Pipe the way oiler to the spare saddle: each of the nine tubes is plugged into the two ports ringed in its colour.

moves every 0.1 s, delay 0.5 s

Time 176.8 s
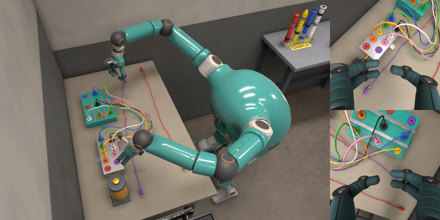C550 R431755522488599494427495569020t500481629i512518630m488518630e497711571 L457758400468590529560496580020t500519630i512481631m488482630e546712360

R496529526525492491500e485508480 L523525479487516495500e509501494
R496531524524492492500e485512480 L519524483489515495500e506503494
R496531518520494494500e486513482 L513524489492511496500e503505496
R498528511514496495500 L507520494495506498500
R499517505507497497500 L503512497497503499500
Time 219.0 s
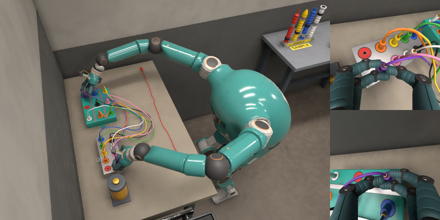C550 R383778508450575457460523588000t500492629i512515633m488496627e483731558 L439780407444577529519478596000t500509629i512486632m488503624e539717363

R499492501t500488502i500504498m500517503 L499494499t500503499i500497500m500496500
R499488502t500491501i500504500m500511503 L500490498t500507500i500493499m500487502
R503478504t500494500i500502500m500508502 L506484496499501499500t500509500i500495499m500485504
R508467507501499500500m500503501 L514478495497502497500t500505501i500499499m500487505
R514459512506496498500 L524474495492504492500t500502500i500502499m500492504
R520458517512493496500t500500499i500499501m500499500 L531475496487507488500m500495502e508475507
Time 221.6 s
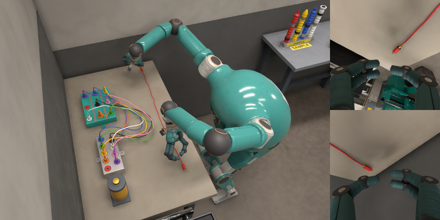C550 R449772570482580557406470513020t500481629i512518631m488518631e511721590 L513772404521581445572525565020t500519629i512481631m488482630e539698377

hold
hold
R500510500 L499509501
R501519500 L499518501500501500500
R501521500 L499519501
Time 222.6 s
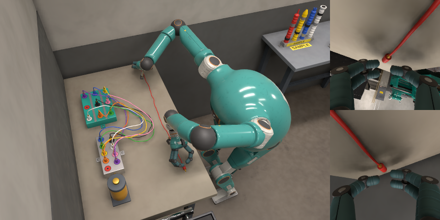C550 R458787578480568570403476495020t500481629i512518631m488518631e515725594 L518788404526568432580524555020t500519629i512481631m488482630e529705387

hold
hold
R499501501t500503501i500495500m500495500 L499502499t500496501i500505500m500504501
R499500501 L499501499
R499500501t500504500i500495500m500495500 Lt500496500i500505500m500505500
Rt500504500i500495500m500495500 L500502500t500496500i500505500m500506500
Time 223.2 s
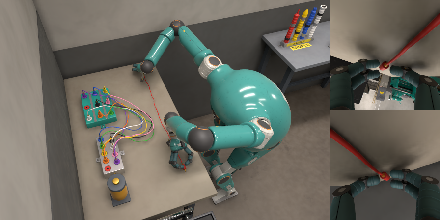C550 R459791578480568570403476495019t500482629i512518631m488518631e513725593 L518791404526569432580523555019t500518629i512481631m488482630e527708387

R500501500t500504500i500495500m500495500 L501503500i500505500m500505500
Rt500499500i500499500m500495500 Lt500497500i500505500m500505500
Rm500495500 Lt500502500i500505500m500506500
Rt500501499i500499499m500500499 Li500501500
Rt500510494i500492496m500494496 Lt500496497i500504498m500502498
Rt500519487i500485491m500488491 Lt500486491i500511494m500508494
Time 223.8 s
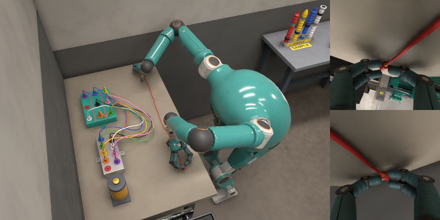C550 R458790578480568570403476495010t500485630i512513631m488512631e514725593 L518791404526569432580524555010t500514629i512485631m488488631e527708387

Rt500522483i500479487m500484488 Lt500479485i500518489m500514489
Rt500520485i500478486m500489493 Lt500479484i500521487m500514490
Rt500520486i500476486m500491495 Li500524487m500510494
Ri500475485m500491495 L499502499t500480485i500525486
Rm500491494 L499501499t500479484m500509494
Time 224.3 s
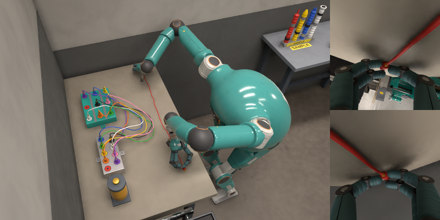C550 R458791578479568570403476495005t500487629i512513630m488506630e514725593 L518791404526568432580525555006t500514629i512486631m488494630e527708387

Rt500520485i500474484m500491494 L499500499i500526485
hold
Lt500479484i500528483m500510493
hold
hold
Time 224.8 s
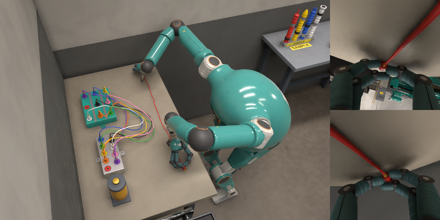C550 R458791578479568570403476495000t500491628i512514631m488497625e514725593 L518791404526569432580524555000t500510628i512484631m488502625e527708387

hold
hold
hold
R499491500 L500493500t500479482i500529481m500510492
R497480498499501500500 L498483499501500500500e508487498
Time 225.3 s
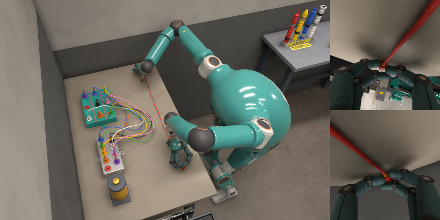C550 R458791578479568570403476495000t500491628i512514631m488497626e514725593 L518791404526569432580524555000t500509629i512484632m488503626e527708387

R493470492493504502500t500518487m500492494 L493474499504498505500t500480484i500528482m500509493
R488465485486506503500t500515490i500476486m500495496 L487469499508495510500t500483487i500526484m500506495
R480468475481508504500t500513491i500478487m500496497 L478470498512493514500t500486490i500523487m500504497
R473474467479509505500t500512492i500479488m500497498 L470474496513492516500t500489493i500520489m500501499
R469478463478509505500t500509495i500482490m500500499e484486484 L465479496514492516500t500490494i500519490
R469480462478509505500 L462483497514492517500e516496483
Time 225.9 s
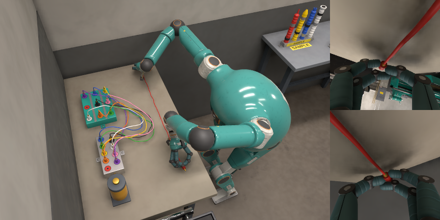C550 R458787578480569570403476496000t500492628i512514631m488497626e515725594 L518788404526569433580524555000t500509629i512484632m488504626e529706387

R469480462478509505500t500512493i500480488m500498498 L462484497514492517500t500489493e512501484
R470482463478509505500t500514490i500478486m500495496 L462484497513492517500t500488492i500520489m500502498e509509481
R469483462478509505500t500516489i500476484m500494495 L462486496513492517500
R469484462478509505500t500518487i500475483m500492494 L462487496514492517500
R469485462478509506500t500520485i500473481m500491493 L461487496514492517500t500489493i500519489m500501498
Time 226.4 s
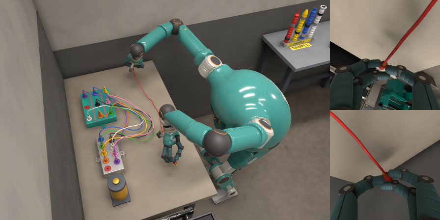C550 R447771563482588545406471519000t500491629i512514632m488497626e511720589 L505774403514586452565529570000t500509630i512485633m488503627e540699376

R469486461478509506500 L461488496514492517500
R470488461478509505500t500520485m500490492 L461490497514492517500t500488492i500520488m500502498
R469490461477509505500i500472480 L461491497514492517500t500486490i500522486m500504496
R469491461477509506500 L461493497514492517500t500488492i500520488m500502498e503508492
R469492460478509506500 L460493497514492518500t500486491i500522487m500504497e502508493
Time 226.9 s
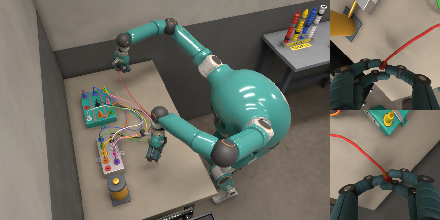C550 R430761541479597510414477546000t500491629i512514632m488497626e502714580 L483766402490597476544526586000t500509630i512485633m488503627e545702367

R469493459478509506500 L461494497514492518500t500484488i500524485m500506495e499511494
R469495459478509506500 L460495497514492517500t500482486i500525483m500507494e499513494
R469495460478509505500 L460496497514492517500t500480484i500527481m500509492e496514496
R469497460477509505500 L461497497514492517500t500478482i500529479m500510491e494515497
R472508464477509506500 L464506497514492517500e494518496
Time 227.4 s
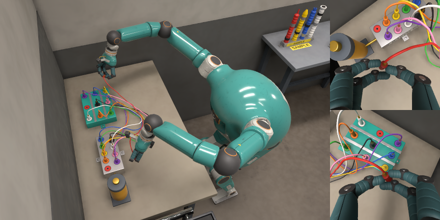C550 R413754519468591474426493567000t500491629i512514632m488496626e495714571 L461761400462593498524512596000t500509630i512485633m488503627e546706362

R477522470479509506500 L469517498513492517500m500510491e494519496
R488536482485507504500 L482530499510494513500e497520494
R497544494491504503500 L494536501506497508500e498519494
R501540501496501502500t500519487i500473480m500492493 L500532501503499504500t500479483i500528480m500509492
R501530501498500501500t500518486i500478488m500494495 L500524501t500482487i500526482m500507494
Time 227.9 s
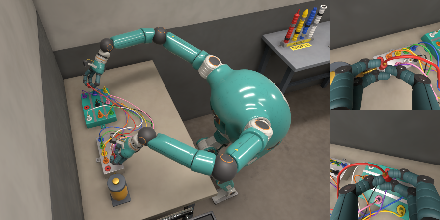C550 R395751496454571446438517576000t500491629i512514632m488496626e488719563 L439758399435575512508491599000t500509630i512484633m488504627e544713360

R501517500t500516488i500479489m500496496 L500515500t500485490i500524485m500504496
L500505500t500487490i500518491m500502498
Rt500517487i500478488m500494496 Lt500485489i500519490m500503497
Rt500519485i500476487m500493495 Lt500483487i500521489m500505496
Rt500521483i500475485m500491493
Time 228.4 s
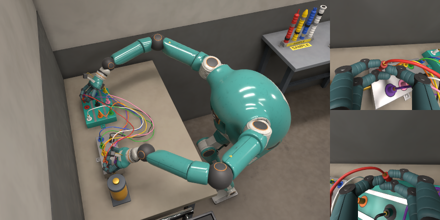C550 R389768488444553437444532577000t500491629i512514632m488496626e485730564 L430772399420558515502477597000t500509630i512484633m488504627e542723358

Rt500522481i500473484m500490492 Lt500487491i500518491m500502498
L500500499t500485489i500520490m500503497
Rt500519484i500475486m500492494 Lt500486489i500519490
Rt500516487i500478488m500495496 Lt500488491i500518491m500502498
Rt500513491i500481491m500497498
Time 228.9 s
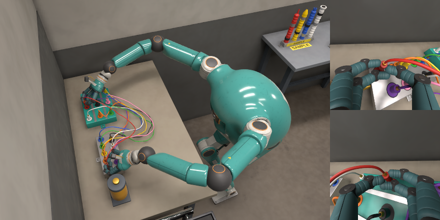C550 R389772488444553436444532576000t500492629i512514632m488496626e485732564 L430775399420558516502477597000t500509630i512484633m488503627e542725357

Rt500511492i500483492m500499499
hold
R500501500 L500501499499500498500
R501503501499500499500 L501501499498500493500
R501503501498500499500 L501500499496500489500t500486490m500503497
R501503501498500499500t500512491i500482491m500497498 L501500499495500488500t500484488i500520489m500505496
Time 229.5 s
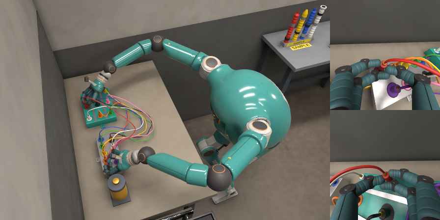C550 R389772488444553436444532576000t500492630i512514633m488496627e485732564 L430775399420558516502477597000t500509630i512484633m488503627e542725357

R500502500t500515489i500480489m500496496 L501501501497500491500t500487491i500518491m500502498
R500502500t500517487i500478488m500494495 L501500501499500496500t500488491
Rt500519485i500476486m500492494
Rt500520483i500474485m500491493
Rt500522481i500473483m500489492
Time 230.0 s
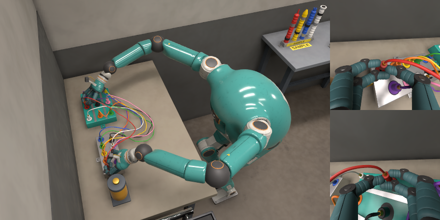C550 R389773488444552436444534576000t500492630i512514633m488497627e485732564 L430776398427567513499481598000t500509630i512484633m488503627e540723360

hold
R500500500499500500500
Ri500472483
R500501501 L500501500
R501502501500500499500 L500502500499500500500
R501504501 L500504501
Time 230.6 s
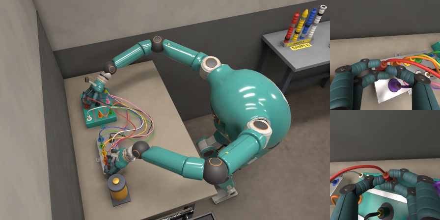C550 R389773488445552435444534576000t500492630i512514633m488496627e485733565 L431776398431572512498483598000t500509630i512484633m488503627e538722362

R500505500500500500500 L500505501
R500507500 L500508500
R500508500 L500509499t500487490m500503497
R500508501 L500508499t500484488i500521489m500505496
Lt500482486i500522487m500506495
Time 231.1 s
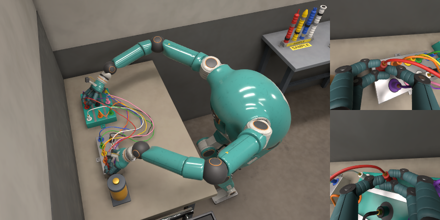C550 R390774488445552435445535575000t500492630i512514633m488495627e485733565 L431776398431572511498483599000t500509630i512484633m488503627e538722362

Lt500480484i500524486m500508494
Lt500479482i500526484m500510492
L500507499t500477480i500528483m500511491
R499510501501497499500 L499511498501503497500
R499513501500496498500 L498514498502504496500
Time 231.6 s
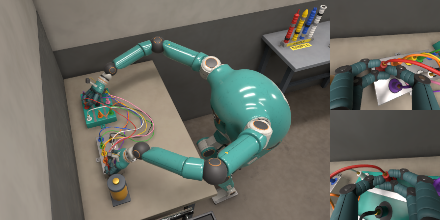C550 R390775488444552435444535575000t500492630i512514633m488495627e485734565 L431778399431571511499483599000t500509630i512484633m488503627e538723362

R499515501500503498500 L498515499502497497500e495500505
R500515500501510499500e501485498 L499516499500490497500e497497506
R500514500501508499500e501486497 L500515499500491498500e496496506
L500515498500496498500e497500503
hold
hold
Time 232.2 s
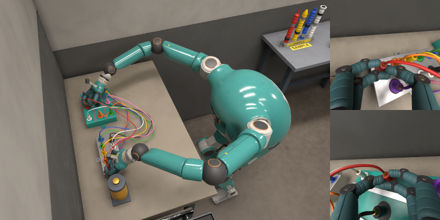C550 R389776488446552433442535574000t500492630i512514633m488495627e485736565 L430779399432572515501481598000t500508630i512485633m488504627e537724362

hold
hold
hold
R501514500505503494500 L500517498500493497500
R501514500510505490500 L500519498500488497500
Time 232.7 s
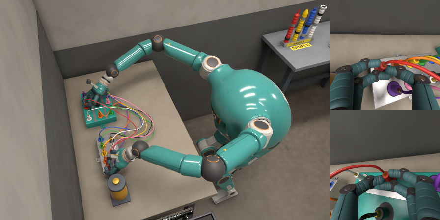C550 R389777488440551439449535579000t500492630i512514633m488495627e485731564 L430779399431572508492481598000t500508629i512485633m488504626e536721364

R500513502512502488500 L500518497500497498500
R501512503512498489500 L501516497500509498500
R501513502508503492500 L501516496500514498500
R501515501504509495500 L501515496499513498500
R501516503502502497500 L501515497499503498500
R501517504502491498500 L501514498499493497500
R501517505502486497500 L502506498498497495500e496494506
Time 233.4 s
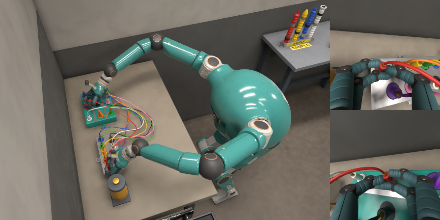C550 R389778488443563447455531584000t500492630i512514633m488495627e484726559 L429781399431572503485481597000t500508629i512485632m488505626e535721366

R501516505502486497500 L503499497497504493500e499496503
R501514504504495496500 L502501498498503495500
R502511503506505495500 L501505498500497498500
R501504503507503494500 L501507498500492499500
R501500503506497494500 L501508498500490499500
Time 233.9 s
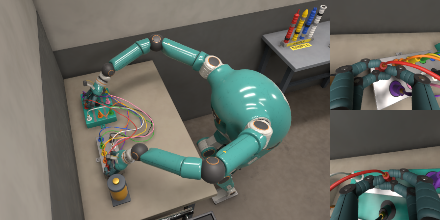C550 R389778488447568450456528585000t500492630i512514633m488495627e483726556 L430781399432573510495481598000t500508629i512485632m488505626e536723364

R501502503504499496500e499496493 L501508498499493499500
R501506502501504498500
R501507502500509499500
R501508502501510499500
R502509502501507498500
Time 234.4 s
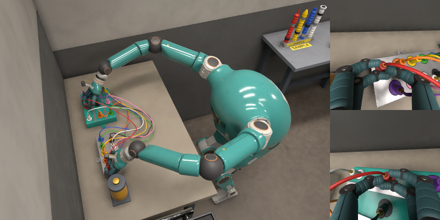C550 R390778488454573450451526583000t500492630i512514633m488495627e482727554 L430780399436577508491483598000t500508630i512485633m488505626e535721366

R502509503501503498500
hold
hold
R501506502t500520483i500475484m500493493 L501506498t500487491i500515493m500505496
R500503501t500509492i500486491m500505499 L501504498t500499500i500501500m500501500
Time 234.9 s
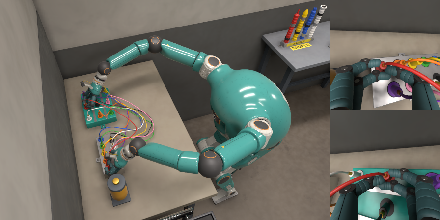C550 R390778488452575455458525587000t500492630i512514633m488495627e482724552 L430781399436576504486483598000t500508629i512485633m488505626e534720367

R499499501t500494500i500499496m500517503 L500501498500499499500t500502500i500499500m500499500
R499495501501501499500t500489501i500504497m500521504 L500498498t500503500i500498500m500497500
R498492502t500489502i500504498m500519504 L500494498t500504500i500497500m500495500
R499488502t500493500i500504499 L500490497t500508500i500494498m500486501
R502480504t500498499i500503499m500507501 L502481497t500509501i500493498m500483502
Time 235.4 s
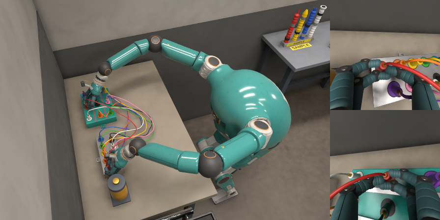C550 R390778488451575456460525588000t500492630i512514633m488495626e482723552 L430781399436577504486483598000t500508630i512485633m488505627e534720367

R506469505i500501500m500503501e507484506 L506472499i500498498m500484503e507485499
R509459508e509480508 L509463501i500503499m500489503e510480499
R512454510i500499500m500501500e511481511 L511458501
R517456515i500499501m500499500e515482518 L513456501
R524462521e519484526 L517458502
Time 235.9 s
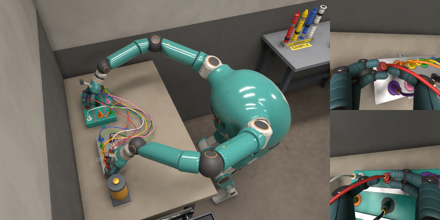C550 R389774489452576457461525589020t500481630i512518630m488517630e482722551 L430778397436577503485483597010t500515629i512480632m488496627e535719367

R530471527e525488535 L525464504
R535479531e526498540 L534472508
R537484533e526508542 L540480510
R537486534e526513540 L543487510500500499500e525496483
R537488534e527515537 L544490511e523504481
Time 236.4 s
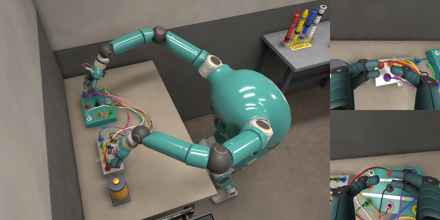C550 R396752495451576457461525589021t500481629i512518631m488519631e488713557 L436756398436577503485483597020t500519630i512481631m488483630e541709366

R538490533e529516534 L545491510e522505483
R538491534 L545490510e522504485
R538493534 L544490509e521505486
R537496532 L542493507e520505488
R533500530 L538498506e517506489
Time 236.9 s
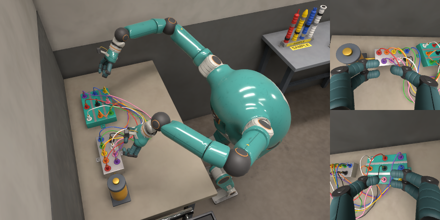C550 R416741513451576457461525589020t500481629i512518631m488518631e502713579 L456744402436577503485483597020t500519630i512481631m488482630e554702360

R524508522 L526506504e511507491
R515514513 L514514502
R507512506 L506512500
hold
hold
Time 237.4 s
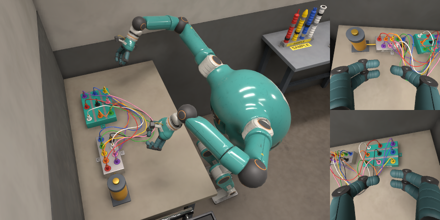C550 R436738531451576457461525589020t500481629i512518631m488518631e519722595 L479739407436577503485483597020t500519630i512481631m488482630e566705351

hold
hold
hold
L500500501
hold
hold
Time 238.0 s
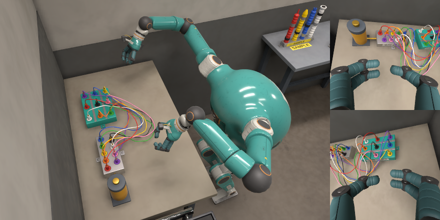C550 R442742536452577457461525589020t500481629i512518631m488518631e527727600 L485743407437577503485483597020t500519630i512481631m488482630e569707348

hold
hold
hold
hold
hold
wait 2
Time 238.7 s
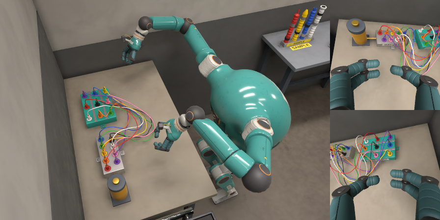C550 R442742536452577457461525589020t500481629i512518631m488518631e527727600 L485743408437577503485483597020t500519630i512481631m488482630e569707348

hold
hold
hold
hold
hold
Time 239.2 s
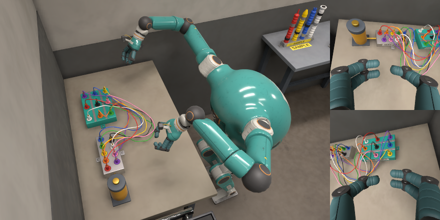C550 R442742536452577457461525589020t500481629i512518631m488518631e527727600 L485743408437577503485483597020t500519630i512481631m488482630e569707348

done
